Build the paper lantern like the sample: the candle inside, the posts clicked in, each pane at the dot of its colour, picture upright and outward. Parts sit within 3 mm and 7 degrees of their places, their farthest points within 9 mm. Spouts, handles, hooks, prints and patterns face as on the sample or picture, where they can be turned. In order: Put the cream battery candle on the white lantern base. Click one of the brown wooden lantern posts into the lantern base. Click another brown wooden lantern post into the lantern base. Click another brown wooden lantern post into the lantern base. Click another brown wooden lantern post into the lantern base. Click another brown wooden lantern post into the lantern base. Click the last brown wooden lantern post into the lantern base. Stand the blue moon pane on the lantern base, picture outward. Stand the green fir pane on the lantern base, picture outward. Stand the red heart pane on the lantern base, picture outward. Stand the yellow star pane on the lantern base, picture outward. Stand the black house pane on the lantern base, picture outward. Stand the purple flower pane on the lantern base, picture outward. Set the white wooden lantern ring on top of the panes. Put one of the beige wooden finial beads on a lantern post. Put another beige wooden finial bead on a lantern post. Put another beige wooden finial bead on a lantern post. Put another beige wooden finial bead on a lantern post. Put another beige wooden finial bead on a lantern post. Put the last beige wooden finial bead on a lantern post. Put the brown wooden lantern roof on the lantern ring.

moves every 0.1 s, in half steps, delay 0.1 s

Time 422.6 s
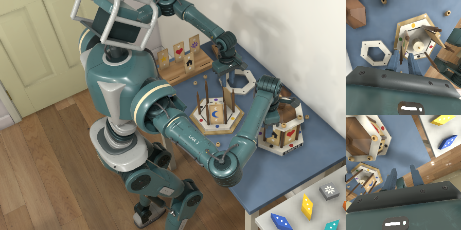C548 R544797484501600500512500401036e505759422 L518812567501600499414500449026e464745619

L472480547500474500500
L465498556500468500500
L460506562502466500500
L460506563502464500500
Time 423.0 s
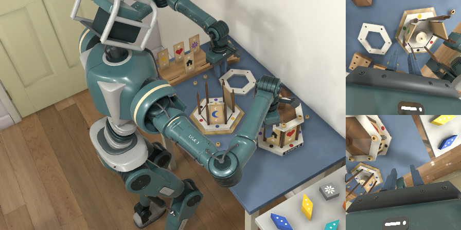C548 R544797484501600500512500401036e505759422 L511810578501600500428501431026e456742629

L460506563500464502500
L460508565500466502500
L458508565500466500500
L458506563500464500500
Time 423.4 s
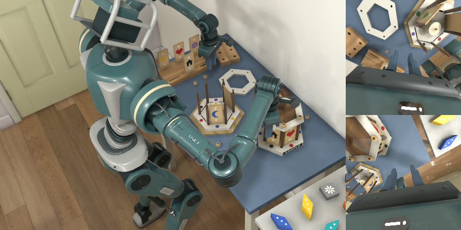C548 R544797484501600500512500401036e505759422 L502812593501600500449501414026e445742640

L460506563500464500500
L460506565500464500500
L460506565500464502500e442496531
L458508565502464502500
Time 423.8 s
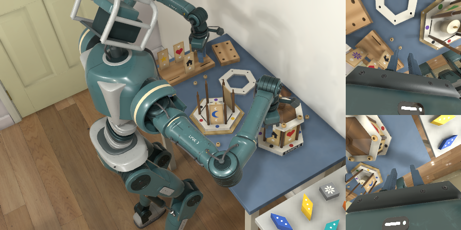C548 R544797484501600500512500401036e505759422 L493813607501600500475500403026e432742649

L460506563502466500500
L460506563500466500500
L460506565500464502500
L458506565500464502500
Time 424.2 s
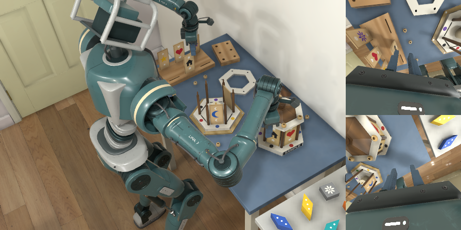C548 R544797484501600500512500401036e505759422 L484815622501600500502500400026e418743655

L460506563500464500500
L460508563502464500500
L458508565502464500500e445506507
L460506562500468500500
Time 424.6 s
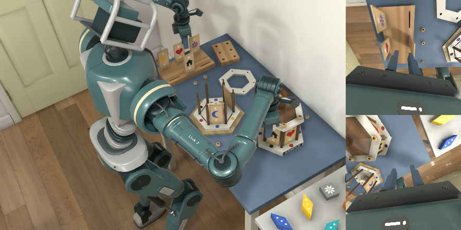C548 R544797484501600500512500401036e505759422 L475816636501600501529500404026e404746658

L465504556500470500500
L472504545502474502500
L480504532502482502500
L488502519500490500500
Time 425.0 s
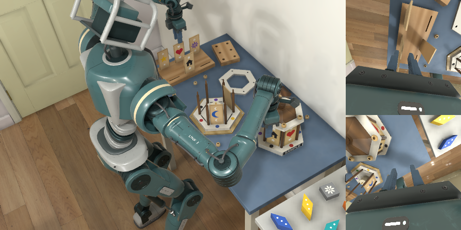C548 R544797484501600500512500401036e505759422 L469817646500600501546501411026e397747658

hold
hold
hold
hold
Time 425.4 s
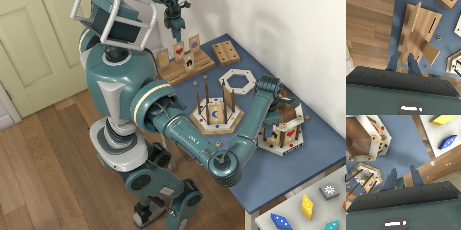C548 R544797484501600500512500401036e505759422 L468817647501600501548500412026e395748658

L502512498
L502528496500502500500
L500544496
L500552498
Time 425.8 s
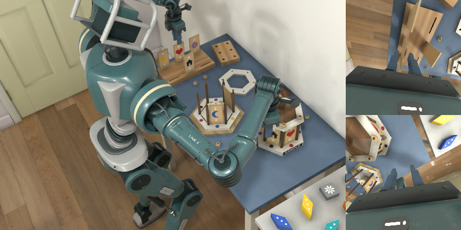C548 R544797484501600500512500401036e505759422 L468823647500600501548500412026e396750659

L500544500
L500532500
L498516500
hold
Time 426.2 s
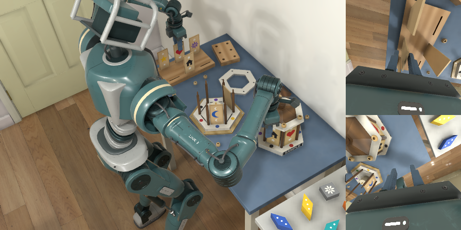C548 R544797484501600500512500401036e505759422 L468830647500600501547500412026e397752659

hold
L500500500500500500474
hold
hold
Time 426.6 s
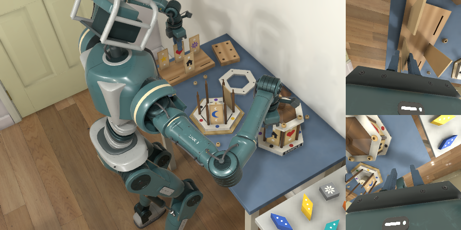C548 R544797484501600500512500401036e505759422 L468830647500600501547500412013e397752659

hold
hold
hold
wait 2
L502482500e500486498
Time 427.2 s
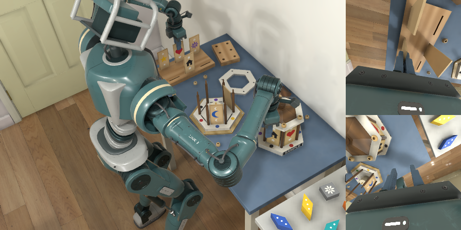C548 R544797484501600500512500401036e505759422 L468830647500600501547500412004e397752659

L502462500
L500438500
L500418498
L501404488502506500500
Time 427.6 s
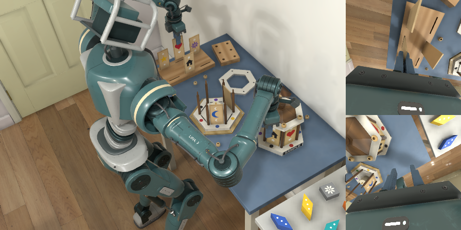C548 R544797484501600500512500401036e505759422 L468817647501600501548500412004e395748658

L503402476502512500500
L505412458504518502500
L507428440504526502500e525460491
L511452431506532501500e532462490
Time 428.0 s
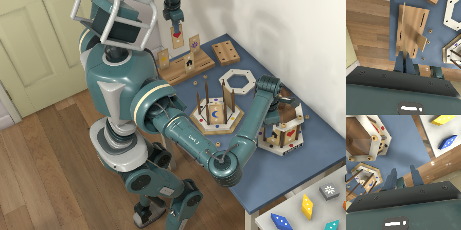C548 R544797484501600500512500401036e505759422 L469798638500600503535503406004e397740657

L511472425506534501500e537470491
L510482423506536501500e544474489
L512484421506536501500e548472488
L512482421506536499500e548470484
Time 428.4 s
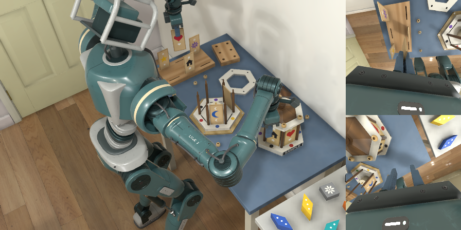C548 R544797484501600500512500401036e505759422 L471793621502600509508509401004e406734654

L512482421506536499500e549470482
L512484423506536499500e551470478
L514484423504536497500
L512482421504536497500
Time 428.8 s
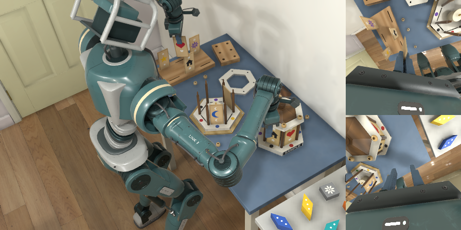C548 R544797484501600500512500401036e505759422 L474789603506599513481514403004e418727649

L512482421504536497500
L514484421504534497500
L514484421504534497500
L514482421504536497500e550470452
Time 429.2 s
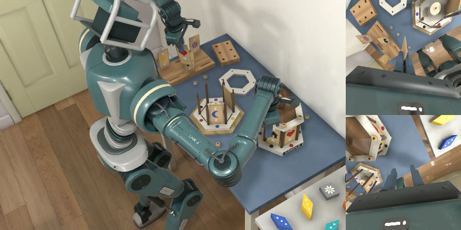C548 R544797484501600500512500401036e505759422 L477785585513598515456519412004e430721641

L512482419505536495500
L512482419505536495500
L514482421505536495500
L514482421503536494500
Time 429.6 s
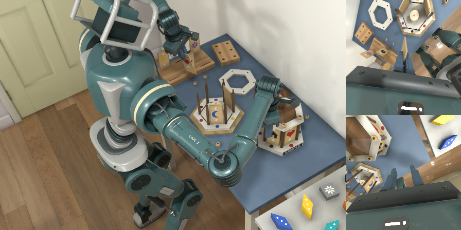C548 R544797484501600500512500401036e505759422 L479781567520597514435524428004e441716628

L514484421503534494500
L511492425503532494500
L510508433501530494500
L508536451500522496500
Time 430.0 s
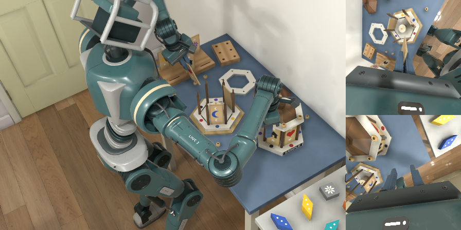C548 R544797484501600500512500401036e505759422 L482780551528596510420529447004e449714617

L506564465500516496500e534514468
L504588480500510498500e533524476
L501602492e535532480
L500606500e538544483
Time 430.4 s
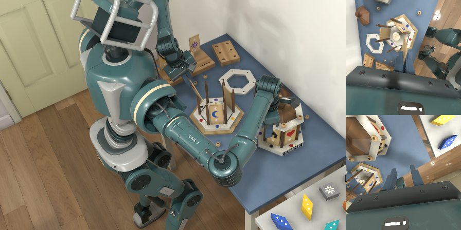C548 R544797484501600500512500401036e505759422 L483798546530595509417530454004e457719611

L500602500e537544480
L498596500
L498586500
L500564500
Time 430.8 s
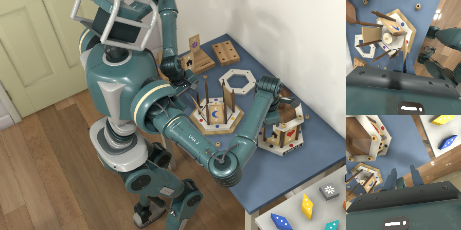C548 R544797484501600500512500401036e505759422 L483819546529595509417530454004e464729606

L500540500
L500520502
hold
hold
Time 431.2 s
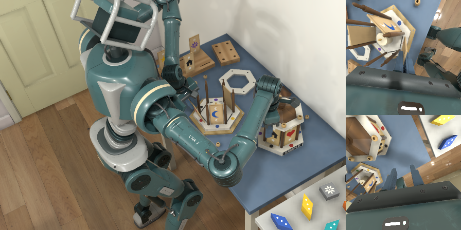C548 R544797484501600500512500401036e505759422 L483825546530595508417530454004e466733605

L500498500
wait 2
L511504505
L521506511
L515508510
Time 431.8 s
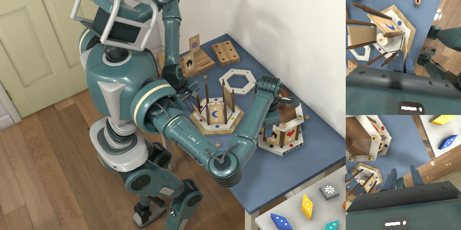C548 R544797484501600500512500401036e505759422 L483825546530595509417530454004e466733605

L504510502500502500500
L500508500
L498506500
L496504498
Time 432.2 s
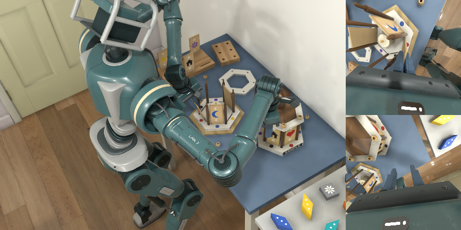C548 R544797484501600500512500401036e505759422 L485827547530595508416530454004e466734606

L493502495498500502500
L496500500495500505500
L503498506495500511500
L513498510496500518500
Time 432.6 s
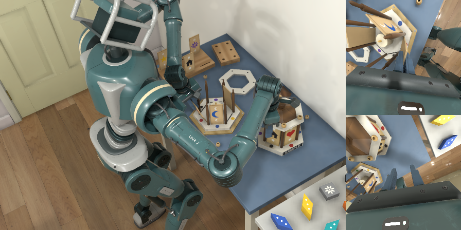C548 R544797484501600500512500401036e505759422 L484827547528596507416528454004e466735607

L519500506497500522500
L524502505497500526500
L524504505493500525500
L519508506492500519500
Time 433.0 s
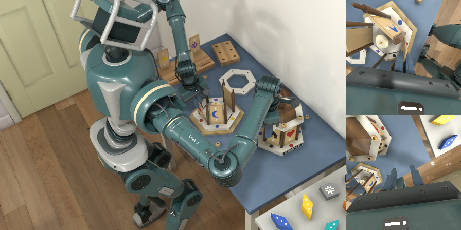C548 R544797484501600500512500401036e505759422 L489827549509599504412510453004e466740612

L515510506494500513500
L508510503
L502508500
hold
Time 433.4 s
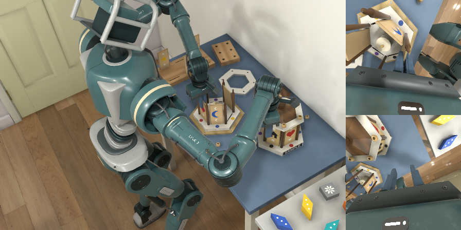C548 R544797484501600500512500401036e505759422 L492830550501600500412501453004e466743613

L500502500
hold
hold
L500500500500500500522
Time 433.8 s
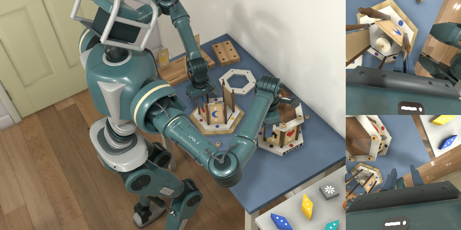C548 R544797484501600500512500401036e505759422 L492830550501600500412501453004e466743613

hold
hold
hold
hold
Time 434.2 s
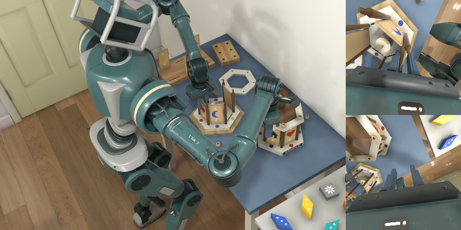C548 R544797484501600500512500401036e505759422 L492830550501600500412501453025e466744613

hold
L500498500
L500484500e496484501
L500466500
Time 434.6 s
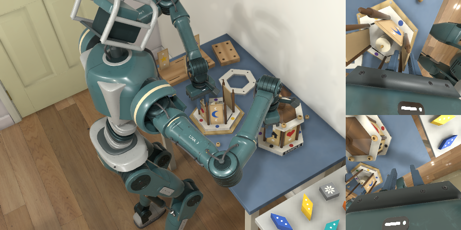C548 R544797484501600500512500401036e505759422 L492829550501600500412501453026e466742613

L500442500
L498426504500498500500
L492428515500492500500
L487442527500486500500
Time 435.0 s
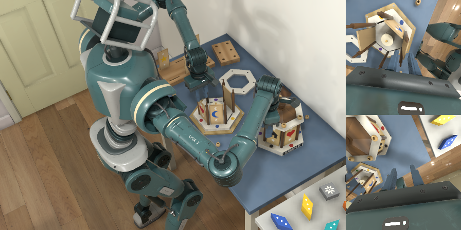C548 R544797484501600500512500401036e505759422 L491814551502600500413502451026e462734616

L481468540500478502500
L475490553500472502500
L470504563500466500500
L467506568500464500500
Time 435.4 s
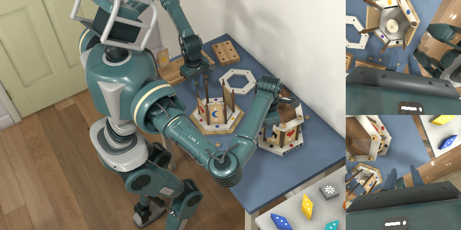C548 R544797484501600500512500401036e505759422 L486810562501600500425501434026e454731626

L465506568500464500500e447488552
L466506566500464500500e443488549
L465506568500464500500e440492547
L465508568500464500500e438500547
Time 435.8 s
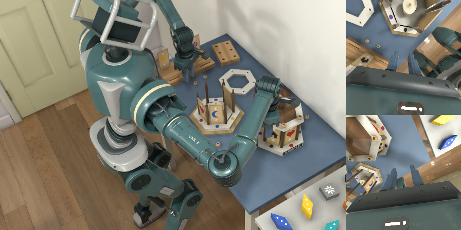C548 R544797484501600500512500401036e505759422 L478812577502600500446501416026e441729638

L467508568500464502500
L467506568500466502500
L467506568502466500500
L465506568502464500500
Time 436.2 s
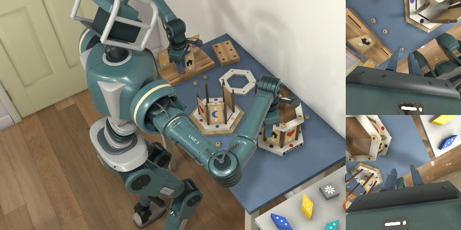C548 R544797484501600500512500401036e505759422 L471813593501600500470500404026e426731647

L465506568500464500500
L465506568500464500500e422512525
L465506568502464500500e423512521
L467506566502464500500e423530521
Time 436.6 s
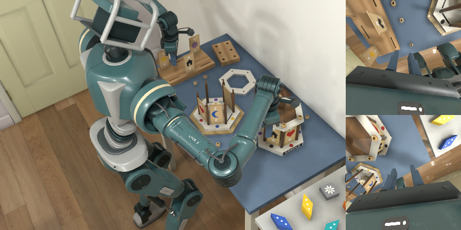C548 R544797484501600500512500401036e505759422 L464814606502600500495500400026e413733653

L467508568500466502500e419546520
L467508568500466502500e415552518
L465506568500464500500e418550508
L465506568502464500500
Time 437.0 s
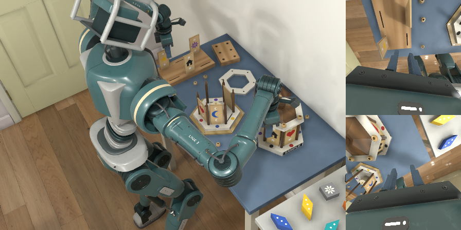C548 R544797484501600500512500401036e505758422 L456816623501600500525499403026e390745657

L470506565502468500500
L473504555500472500500
L481504540500478500500
L487502525502486500500
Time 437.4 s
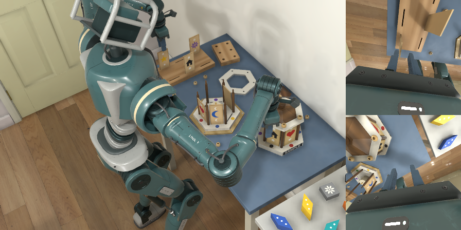C548 R544797484501600500512500401036e505758422 L450817636501600500545499411026e378751656

L494502513
L500500504500498500500
L500500500
hold
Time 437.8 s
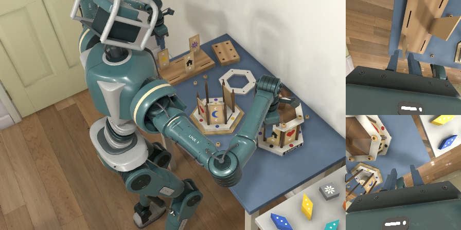C548 R544797484501600500512500401036e505758422 L449817637501600500548500412026e377751656

L500502500
L500512498
L500526496500502502500
L500542496
L500552498e514520504
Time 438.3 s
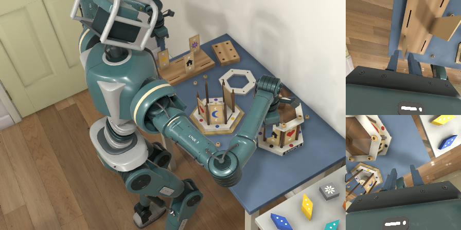C548 R544797484501600500512500401036e505758422 L449821637501600500547500412026e378752657

L500544500e508522503
L500530500
L500516500
hold
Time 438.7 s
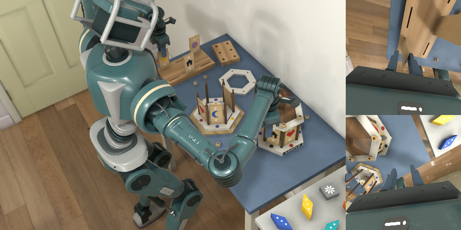C548 R544797484501600500512500401036e505759422 L449830637500600500547500412026e380755657

hold
L500498500500500500474
hold
L500500500
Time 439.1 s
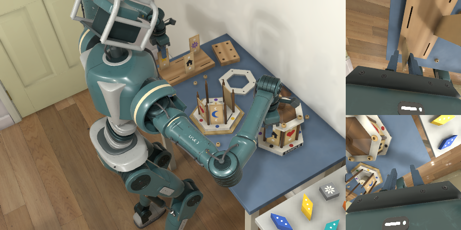C548 R544797484501600500512500401036e505759422 L449830637500600500547500412023e380755657

hold
hold
hold
hold
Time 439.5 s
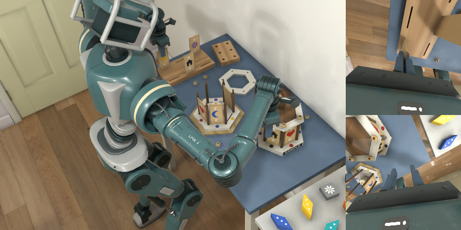C548 R544797484501600500512500401036e505759422 L449830637500600500547500412004e380755657

hold
L500484500
L500464500
L500442498
L502422496
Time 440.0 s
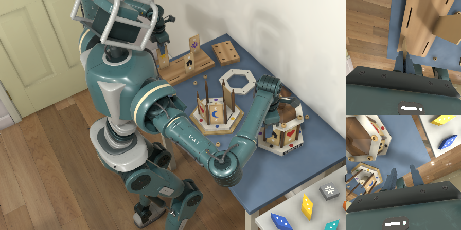C548 R544797484501600500512500401036e505759422 L449823637501600500547500412004e378754657

L509410489500498500500
L517406478498496500500
L529412461496492498500e534460502
L541426447497490496500e550450502
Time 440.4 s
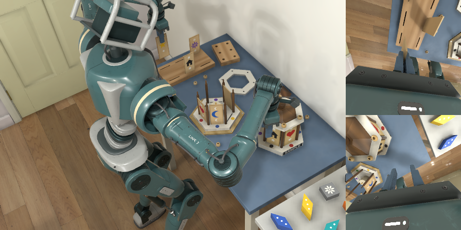C548 R544797484501600500512500401036e505759422 L453803631502600499550498414004e381748657

L551446432495488495500e564452502
L558464423493486495500e577454498
L563474419493486493500
L563478417495486493500
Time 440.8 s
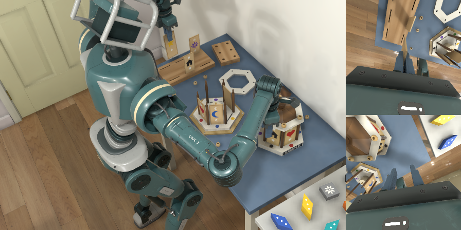C548 R544797484501600500512500401036e505759422 L465793615506600495558493419004e397737656

L561480417495486493500
L563480417493484493500e582462476
L563480419493484491500e578462470
L563478419495486491500e577466463
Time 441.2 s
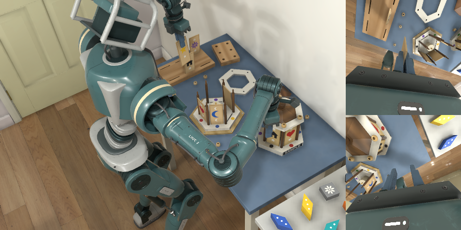C548 R544797484501600500512500401036e505758422 L479789596512599492567486427004e416729650

L563478417495486491500e578468457
L563480417495486491500e574470453
L563480419495486491500e571472448
L563480419495486491500e568476442
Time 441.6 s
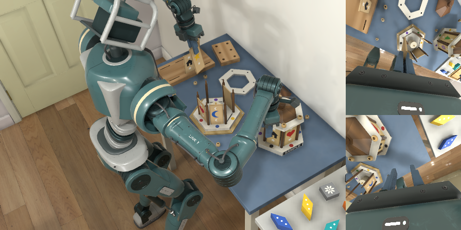C548 R544797484501600500512500401036e505758422 L492784578518598490573480435004e433722639

L563478419495486491500e562478437
L563480419495486491500e559480435
L558492425495486491500
L553508432497488492500
